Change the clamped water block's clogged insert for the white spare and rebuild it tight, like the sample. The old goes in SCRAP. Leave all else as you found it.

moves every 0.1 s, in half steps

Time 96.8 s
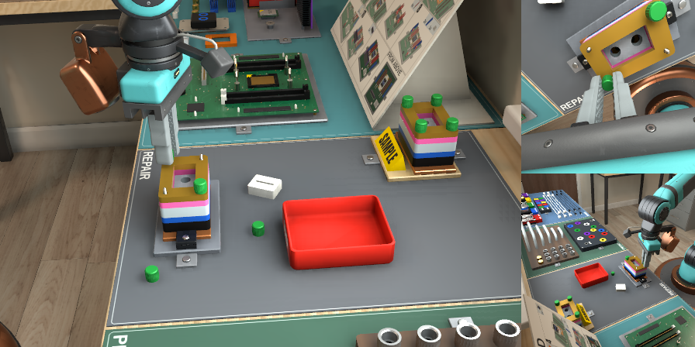C532 R463605433500600500478500402013

hold
R498496500500546500510
R498496500500592500509
R498496499500626500500
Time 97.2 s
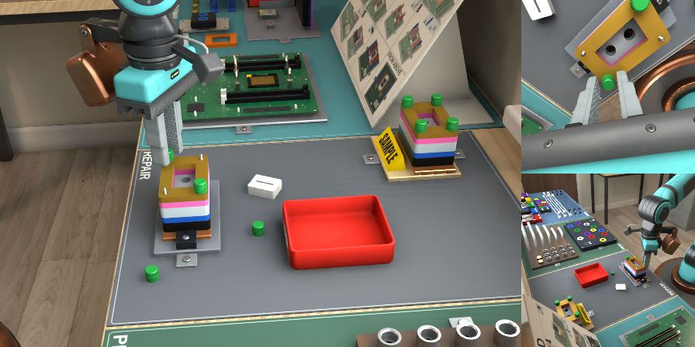C532 R463605433500600500458500409023

R497498499500638500500
R499498498500642500500
R499498499500642500500
R498498499500642500500
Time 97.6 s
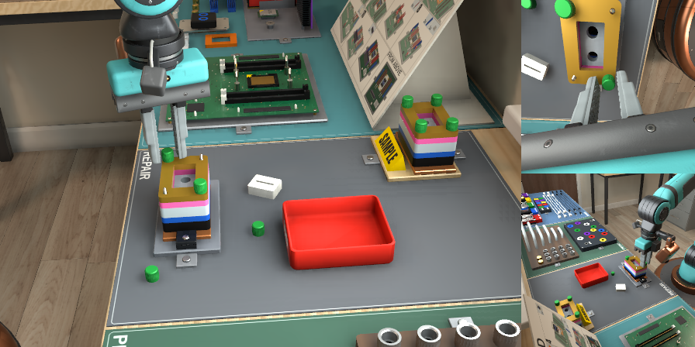C532 R463605433500600500403500476022

R498498499500642500500
R498498500500644498500
R498498500500644498500
R498496499501642498500
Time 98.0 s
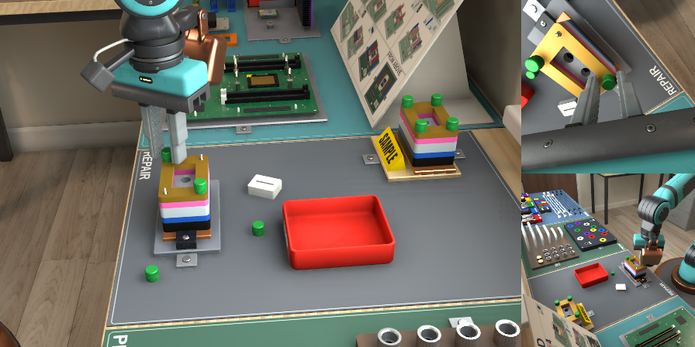C532 R463605433500600500412500547022

R497496499502642499500
R497496500500642500500
R497498500500642500500
R498498499500642500500
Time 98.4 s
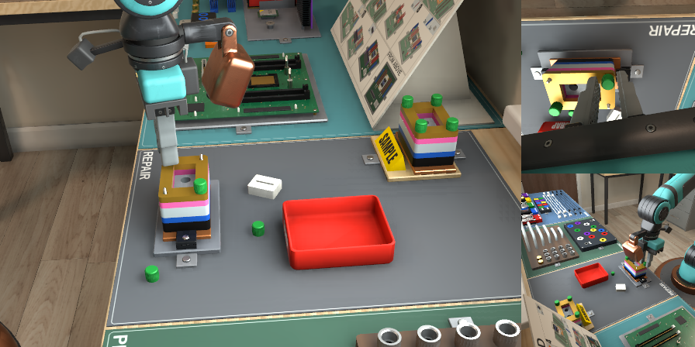C532 R463605433500600500483500599022

R498498499500642500500
R498498498500644500500
R498498500500644500500
R497498499500642500500
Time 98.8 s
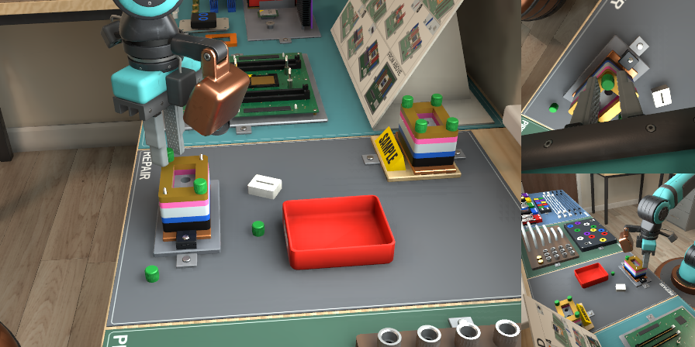C532 R463605433500600501561500579022

R497498499500642500500
R497498500500642500500
R498498499498642499500
R498496499497642501500
